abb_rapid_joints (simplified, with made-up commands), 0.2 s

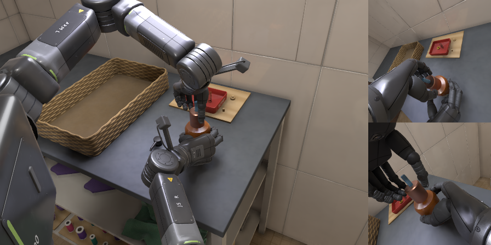R joints 57 -9 -89 84 -11 -55 147, 421 319 893, 14 90 -42, 99 -16 0, 64, tips 16 8 124, 24 87 125, 6 87 125, -10 43 56, -22 42 51. L joints 117 49 -117 114 82 -108 148, 424 320 970, 0 0 -100, -3 -100 0, 46, tips 15 -16 124, 21 -77 125, 3 -77 126, -13 -78 122, -27 -80 109. Torso joints 272. Base. Camera 261 -326 1472, 15 77 -63, 97 -24 -7
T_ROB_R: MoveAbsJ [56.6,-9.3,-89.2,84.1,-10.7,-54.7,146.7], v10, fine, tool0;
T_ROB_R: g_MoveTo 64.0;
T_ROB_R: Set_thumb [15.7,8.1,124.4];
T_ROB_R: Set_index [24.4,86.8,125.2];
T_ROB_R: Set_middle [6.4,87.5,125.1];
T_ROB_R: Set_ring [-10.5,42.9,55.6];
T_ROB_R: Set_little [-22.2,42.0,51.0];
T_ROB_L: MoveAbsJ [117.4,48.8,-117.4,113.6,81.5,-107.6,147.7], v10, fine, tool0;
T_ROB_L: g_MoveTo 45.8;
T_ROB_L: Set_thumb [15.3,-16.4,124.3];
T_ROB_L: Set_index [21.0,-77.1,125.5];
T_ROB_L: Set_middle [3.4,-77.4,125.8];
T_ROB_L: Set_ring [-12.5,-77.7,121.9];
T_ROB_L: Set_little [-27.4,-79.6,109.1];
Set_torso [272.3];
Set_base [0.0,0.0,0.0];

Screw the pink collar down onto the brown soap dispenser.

T_ROB_R: MoveAbsJ [56.6,-9.3,-89.2,84.0,-10.8,-54.7,146.7], v20, fine, tool0;
T_ROB_R: g_MoveTo 49.2;
T_ROB_R: Set_thumb [17.9,57.2,110.3];
T_ROB_R: Set_index [21.4,61.9,121.4];
T_ROB_R: Set_middle [5.7,61.7,119.4];
T_ROB_R: Set_ring [-10.7,43.1,55.2];
T_ROB_R: Set_little [-21.5,41.1,50.7];
T_ROB_L: MoveAbsJ [118.7,45.6,-120.0,107.9,89.7,-108.6,157.5], v150, fine, tool0;
T_ROB_L: g_MoveTo 45.6;
T_ROB_L: Set_thumb [15.1,-16.6,124.3];
T_ROB_L: Set_middle [3.4,-77.3,125.8];
T_ROB_L: Set_ring [-12.5,-78.4,121.9];
T_ROB_L: Set_little [-27.3,-79.2,109.1];
Set_torso [271.5];
